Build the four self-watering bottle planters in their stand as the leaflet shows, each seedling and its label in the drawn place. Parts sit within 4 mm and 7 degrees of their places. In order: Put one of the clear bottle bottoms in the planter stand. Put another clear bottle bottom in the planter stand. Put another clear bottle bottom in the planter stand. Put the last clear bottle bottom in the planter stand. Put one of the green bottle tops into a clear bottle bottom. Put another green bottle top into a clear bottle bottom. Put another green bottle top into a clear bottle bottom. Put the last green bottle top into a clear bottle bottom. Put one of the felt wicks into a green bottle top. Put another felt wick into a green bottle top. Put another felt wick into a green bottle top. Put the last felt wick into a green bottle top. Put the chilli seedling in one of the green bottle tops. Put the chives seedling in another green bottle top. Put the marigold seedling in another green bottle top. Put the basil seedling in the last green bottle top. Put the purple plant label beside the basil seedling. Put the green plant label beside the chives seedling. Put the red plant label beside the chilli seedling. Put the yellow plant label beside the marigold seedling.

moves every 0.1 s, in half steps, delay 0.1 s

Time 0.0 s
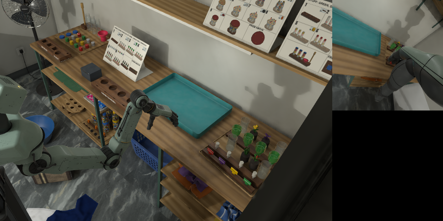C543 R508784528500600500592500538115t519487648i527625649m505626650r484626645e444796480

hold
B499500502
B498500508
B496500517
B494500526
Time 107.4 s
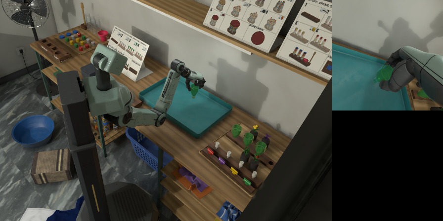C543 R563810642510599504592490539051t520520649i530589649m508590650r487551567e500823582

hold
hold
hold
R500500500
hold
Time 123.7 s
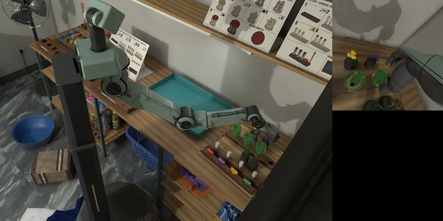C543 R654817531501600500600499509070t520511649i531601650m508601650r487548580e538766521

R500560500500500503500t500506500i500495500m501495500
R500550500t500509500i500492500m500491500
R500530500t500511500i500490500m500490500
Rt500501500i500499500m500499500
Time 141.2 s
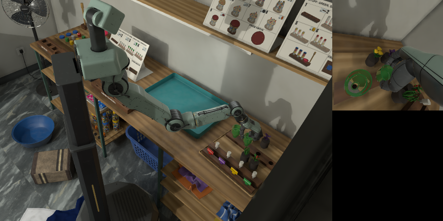C543 R639828548500600500600500492051t519521649i531591650m508592650r487548572e525780531

hold
R500496500r500501497
R500482500
R500466500
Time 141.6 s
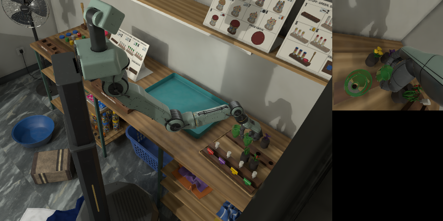C543 R639827548500600500600500492051t519521649i531591650m508592650r487550569e525780531

R497448503r499502499
R493434504
R481422512500496500500
R468420524500494503500
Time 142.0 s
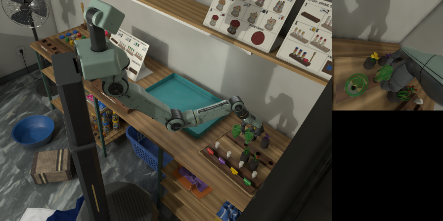C543 R638814549501600500600499493051t519521649i531591650m508592650r486552567e525780532

R452430536500492503500
R442444543500488500500
R443464542500488503500
R455478534500492503500
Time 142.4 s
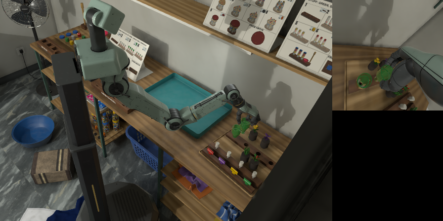C543 R627800557502600500600498500051t519521649i531591650m508592650r486552567e521783535

R475490520500494503500
R493498504500498503500
hold
hold
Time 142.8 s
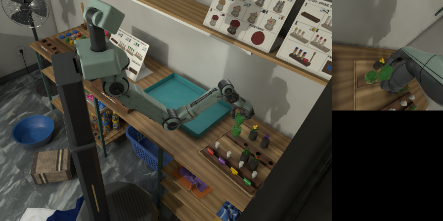C543 R623798560500600499600500503051t519521649i531591650m508592650r486552567e520783536

R475500515500496500500
R448500532500490500500
R426502547500486500500
R414502552500486500500
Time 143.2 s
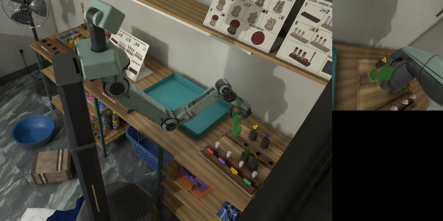C543 R615798564501600500600499508051t519521649i531591650m508592650r486552567e514788537

R410502553500484503500
R410502556500484503500
R410502556500484503500
R410502556500482503500
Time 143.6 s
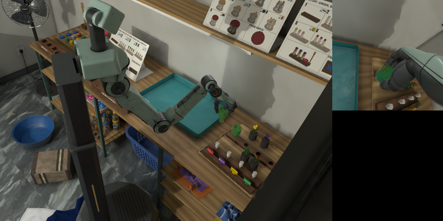C543 R595798576501600500598499519051t519521649i531591650m508592650r486552567e502795540

R410502556500482503500
R410502556501484501500
R410502556501484501500
R410502556500484503500
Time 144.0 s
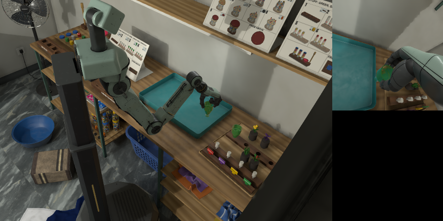C543 R577798587501600500595499530051t519521649i531591650m508592650r486552567e494799542

R410500556500484503500
R410500556500482503500
R409502557500482503500
R410500559501484501500
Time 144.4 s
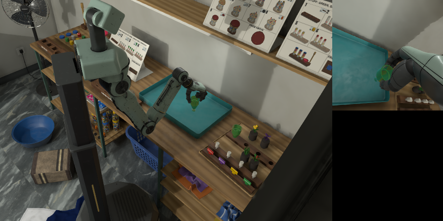C543 R555799601501600499590500544051t519521649i531591650m508592650r486552567e482802544

R410500556501484501500
R410500556500482503500
R411500557500482503500t501513498m499494498
R411500557501484501500
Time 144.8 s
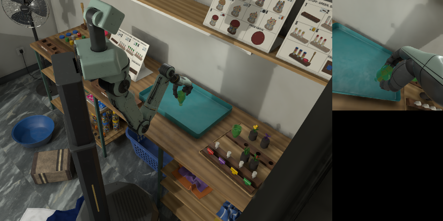C543 R534798613501600499584500555051t519521649i531591650m508592650r486552567e474804546

R410498556501484501500
R410498556500484503500
R410498556500482503500
R411498554501482501500
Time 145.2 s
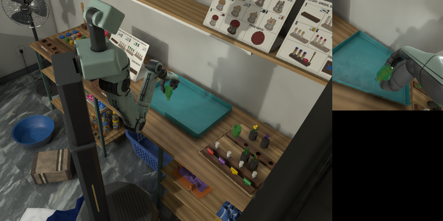C543 R514798625500600499576500565051t520521649i530591650m507592649r486552567e468804550

R410496553501484501500
R410496553501484501500
R409496552500484500500
R407494550500484503500
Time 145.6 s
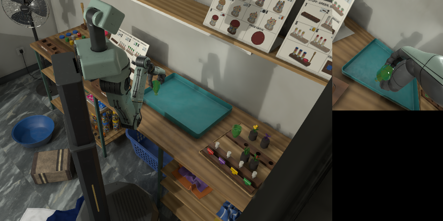C543 R494798637501600500567500574051t520521649i530591650m507592649r486552567e462802555

R407494550500484503500
R408494547501484501500
R406490543501484501500
R404488540501484501500
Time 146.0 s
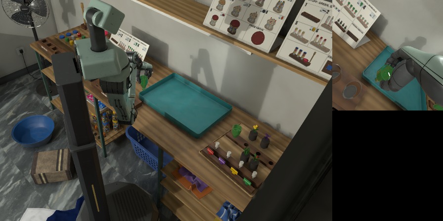C543 R473796648501600499558500581051t520521649i530591650m507592649r486552567e455800562

R404488537501484501500
R404488534501484501500
R403494530501484501500
R407504526501486501500
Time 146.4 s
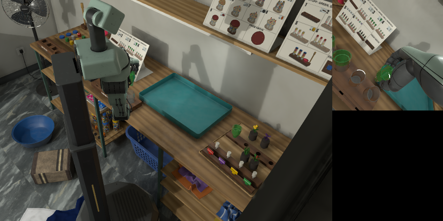C543 R451794656501600500548500588051t520521649i530591650m507592649r486552567e447797567

R433520519500490503500
R463530510500494503500
R486522502
hold
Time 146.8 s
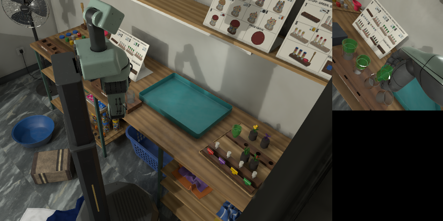C543 R437798659500600499542501591051t520521649i530591650m507592649r486552567e443797566

hold
hold
hold
hold
hold
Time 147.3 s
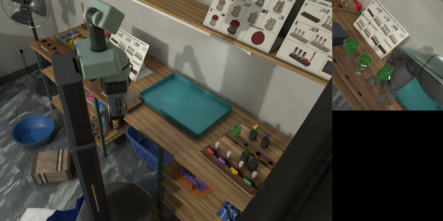C543 R437799659499600500542501591051t520521649i530591650m507592649r486552567e444797566

R500522497500498497500
R500544497
R499556499t500512498i500495500m501494499
R499556499
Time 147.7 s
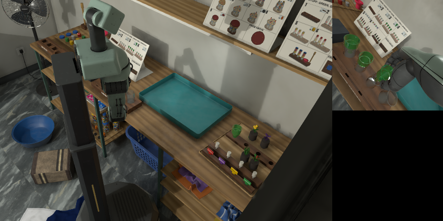C543 R438805659501600499541500591051t520521649i530591650m507592649r486552567e444799563

R501550499
R501540499
R500524500
hold
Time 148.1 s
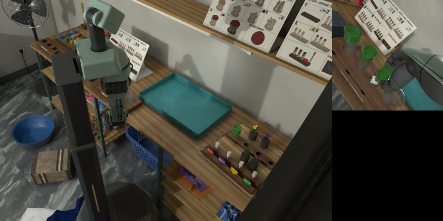C543 R438816658501600499541500591051t519521648i531591650m508592650r486552567e446802557

hold
hold
R500500500500502500500t500509499i500496499m500495499
Rt500503500i500499500m500498500
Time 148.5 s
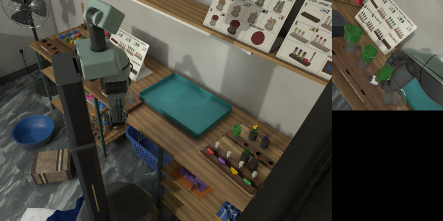C543 R438816659501600500542500591051t519521648i531591650m508592650r486552567e446802557

Rt500499500i500501500m500501500
hold
Ri500501500m500501500
Rt500499500i500501500m500501500
Rt500497500i500503500m500503500
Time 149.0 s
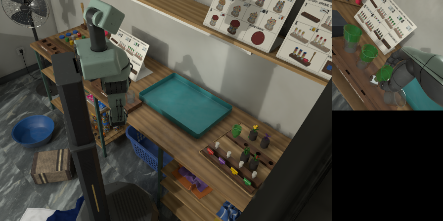C543 R438816659501600500542500591055t519519649i531593650m508594650r486552567e445802557

Rt500493500i499507500m500507500r500498503
Rt500494500m500505500r501497507
Rt500497500i500503500m500502500r501497508
R501494499r501498508
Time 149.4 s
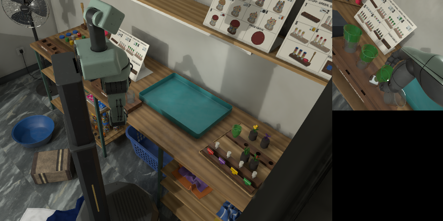C543 R438816659501600500542500591066t519514649i531599650m509600650r486550570e445802557

R503470497t500498500i500502500m500502500
R510450493r500500503
R543462476500498500500r500500502
R578484458500496500500
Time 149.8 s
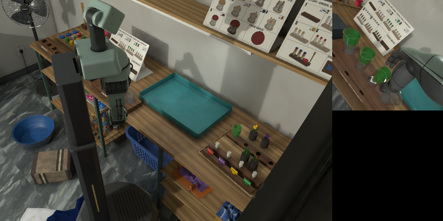C543 R439810658501600500542500591070t519512649i531601650m509601650r487548578e445801559

R594500449
R596506447500498500500
R594508449
R594508451499498499500
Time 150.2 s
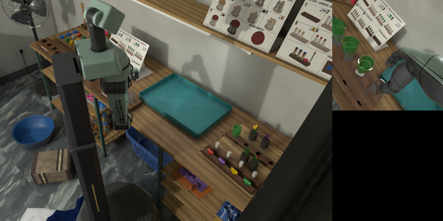C543 R461808646500600501539499592071t519511649i531601650m509601650r487548580e455805548

R594506451
R595506450500498500500
R595506450500496500500
R594506451
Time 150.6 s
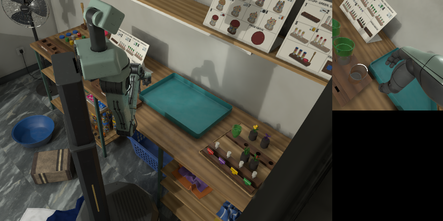C543 R482810635500600501537499593071t519511649i531601650m509601650r487548580e460807540

R594506454499498499500
R594506454
R595506453
R597506452499498499500
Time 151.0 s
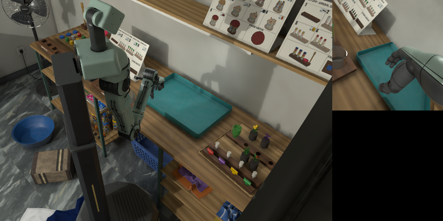C543 R503811625500600501536500593071t519511649i531601650m509601650r487548580e465807536

R595506453
R597506454499498499500
R597506454499498499500
R597508454499498499500
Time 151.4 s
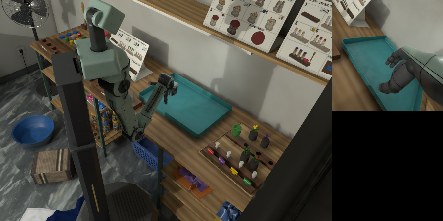C543 R525813615500600500534500594071t519511649i531601650m509601650r487548580e472806536

R595508456
R595508456499498499500
R597506457
R597506457500498500500
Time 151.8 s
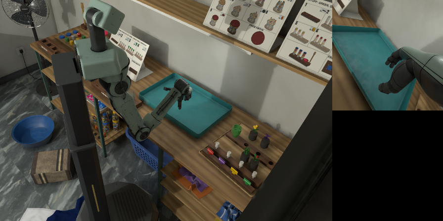C543 R547814605500600500532500595071t519511649i531601650m509601650r487548580e483804536

R597508457
R597508457500498497500
R597508457
R595508456499498499500
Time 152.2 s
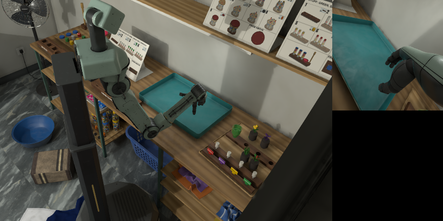C543 R569816596500600500530500595071t519511649i531601650m509601650r487548580e496799535

R597506454499498499500
R597506454
R595504453500498497500
R592500453
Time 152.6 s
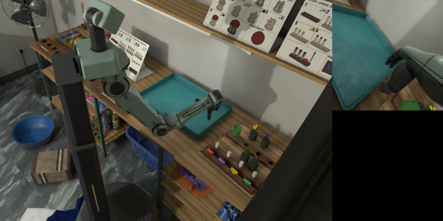C543 R590818585500600500528500596071t519511649i531601650m509601650r487548580e512791533

R593496450499498499500
R591494446500498500500
R590490444501498499500
R583488445500498497500
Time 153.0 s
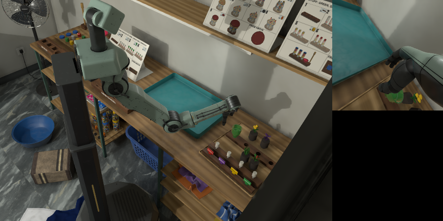C543 R609817576499600500526500596071t519511649i531601650m509601650r487548580e524781531

R566486453
R545488466
R523494484
R507498496
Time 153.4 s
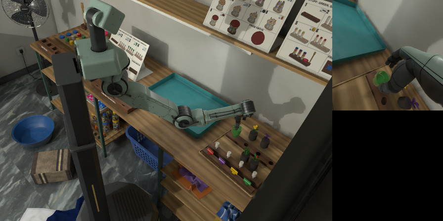C543 R624815565500600501525500597071t519511649i531601650m509601650r487548580e536768526

R500500500499500499500
hold
hold
hold
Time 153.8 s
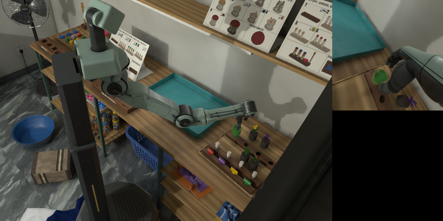C543 R625815565501600500525500597071t519511649i531601650m509601650r487548580e537767526

hold
R501526501
R501554501t500502500i500499500m500498500
R500560503t500506500i500495500m500495500
R500550500500500500500t500509500i500492500m500491500
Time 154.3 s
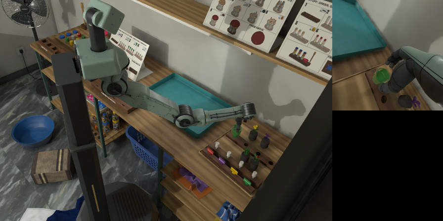C543 R625822565500600500525500597069t519512649i531601650m509601650r487548580e537767526

R499530499t500511500i500490500m500490500
Rt500501500i500499500m500499500
Rt501505499i500498499m500498499r500501499
Rt501509499i500497500m499496499r500500496
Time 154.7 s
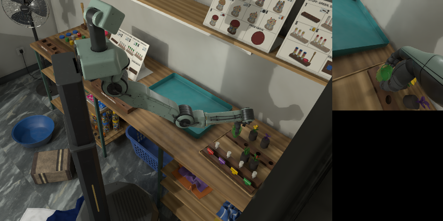C543 R625828565500600500525500597055t519519649i531594650m509594650r487548580e537767526

Rt501512499i500494500m499494499
Rr500500496
Rt500512499i499492499m500493499r500500497
Rt500512498m500492498r500500497
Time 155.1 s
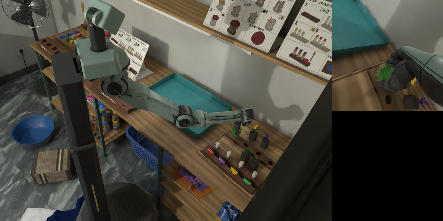C543 R625828565500600500525500597051t520522649i531593650m508592650r487548575e536768526

Ri499492499r500500497
Rt501513498r500501497
Rm500494499r500501497
hold
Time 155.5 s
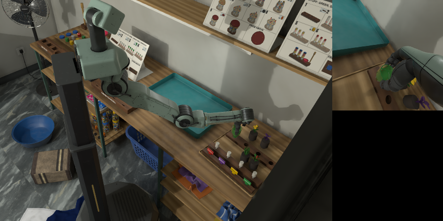C543 R625828565500600500525500597051t519521649i530592650m508591649r487549571e536768526

R500498500r500501497
R501486501
R501472501
R496460501t500513498r499502499
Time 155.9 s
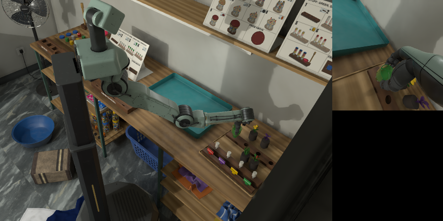C543 R625826565500600500525500597051t519521649i530592650m508591650r487550568e537767526

R490456504
R483462508
R477470510
R483484508
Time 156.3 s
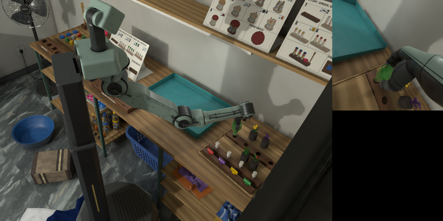C543 R622817566501600500525500597051t519522649i530592650m508591650r486552567e534771527

hold
hold
R500500500501498501500
hold
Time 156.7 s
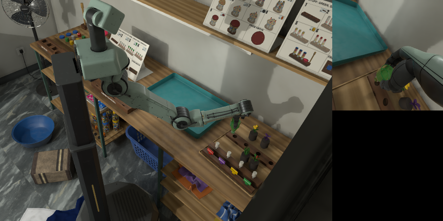C543 R621816567500600500525500597051t519522649i530592650m508591650r486552567e534771527

hold
R474496513
R445492526
R422490537500498500500
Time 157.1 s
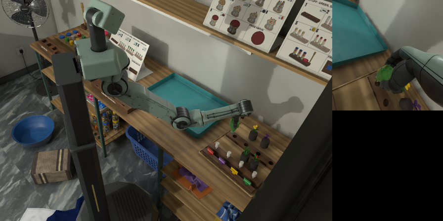C543 R617815569500600501525500597051t519522649i530592650m508591650r486552567e529776528

R412488540499496501500
R406488543499496501500
R403488543
R401488546500496503500
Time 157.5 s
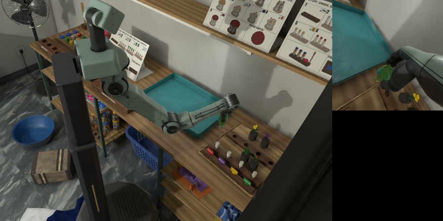C543 R597812577501600500523500597051t519522649i530592650m508591650r486552567e515789531

R401486546
R401486546500496503500
R401488546
R401488546500496503500
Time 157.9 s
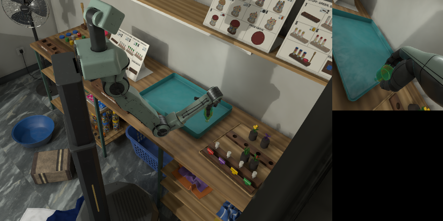C543 R575809587501600500520500598051t519522649i530592650m508591650r486552567e502796535

R401486546
R401486546501496501500
R401488546
R401488546500496503500
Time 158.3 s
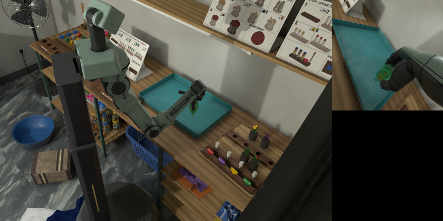C543 R553806597501600500518500598051t519522649i530592650m508591650r486552567e489802537

R402486544
R402486544500496503500
R402486544
R401486546501496501500
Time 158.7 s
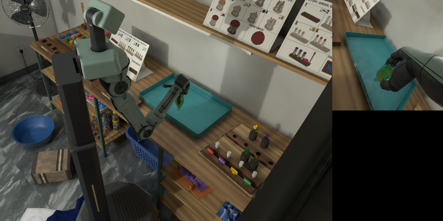C543 R531803607501600500516500599051t519522649i530592650m508591650r486552567e480804539

R402486544
R402486544501498501500
R403486546501496501500
R405486544
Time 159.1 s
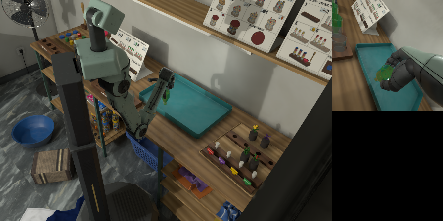C543 R511800615501600500514500599051t519522649i530592650m508591650r486552567e473805540

R403486543500496503500
R402486544
R403484546501496501500
R403486546
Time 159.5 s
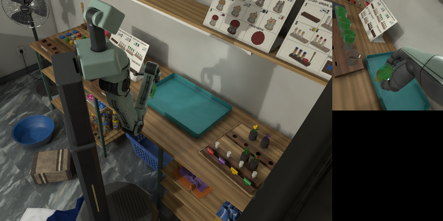C543 R487796626500600500512500599051t519522649i530592650m508591650r486552567e465805547

R402486544500496500500
R402490544
R405498544501496501500
R425512534
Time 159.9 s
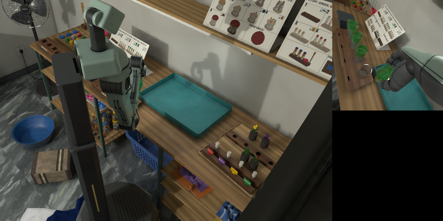C543 R465794636501600499509500600051t519522649i530592650m508591650r486552567e458803554

R454526521
R478522509
hold
R501502499
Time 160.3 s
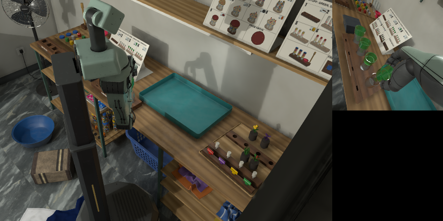C543 R455798640501600500508500600051t519522649i530592650m508591650r486552567e455804552

hold
hold
Rt502513498
hold
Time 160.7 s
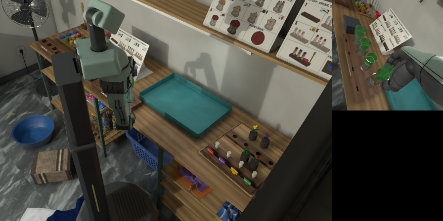C543 R455798640500600500508500600051t519522649i530592650m508591650r486552567e456804552

hold
R501522501
R500544503
R501556501
